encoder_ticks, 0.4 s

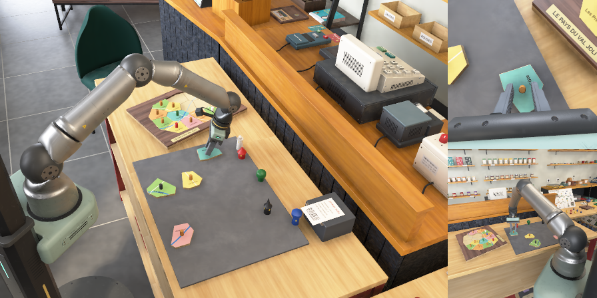R joints 19 56 -16 74 24 71 17, 559 -239 36, -17 29 -94, 86 50 0, 30. Torso joints 505. Base. Camera -535 -923 1134, 66 37 -65, 50 -87 1
2265,2684,1861,2895,2327,2854,2242,30,505,0,0,2048

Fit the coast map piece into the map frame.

2266,2686,1862,2896,2327,2852,2242,0,505,0,0,2048
